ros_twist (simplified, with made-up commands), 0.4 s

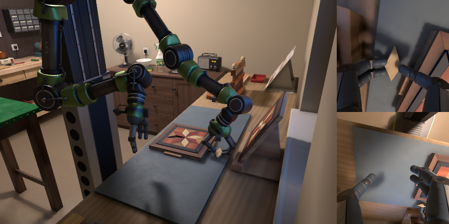R 319 -196 143, -1 0 -100, -27 96 0, 75, tips 0 -46 145, 12 46 147, -12 46 147. L 549 31 19, 0 0 -100, -99 -15 0, 21, tips 0 19 128, 12 -19 130, -12 -19 130. Base. Camera 785 -806 581, -45 80 -39, 88 47 -5

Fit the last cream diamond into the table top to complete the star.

right_twist: {linear: {x: 0.000, y: 0.000, z: 0.000}, angular: {x: 0.00, y: 0.00, z: 0.00}}
right_gripper: {position: 0.075}
right_thumb: {thumb_x: 0.000, thumb_y: 0.000, thumb_z: 0.000}
right_index: {index_x: 0.000, index_y: 0.000, index_z: 0.000}
right_middle: {middle_x: 0.000, middle_y: 0.000, middle_z: 0.000}
left_twist: {linear: {x: -0.002, y: -0.001, z: 0.024}, angular: {x: 0.00, y: 0.00, z: 0.00}}
left_gripper: {position: 0.006}
left_thumb: {thumb_x: 0.000, thumb_y: -0.003, thumb_z: -0.001}
left_index: {index_x: 0.000, index_y: 0.000, index_z: 0.000}
left_middle: {middle_x: 0.000, middle_y: 0.003, middle_z: 0.000}
cmd_vel: {linear: {x: 0.000, y: 0.000}, angular: {z: 0.000}}
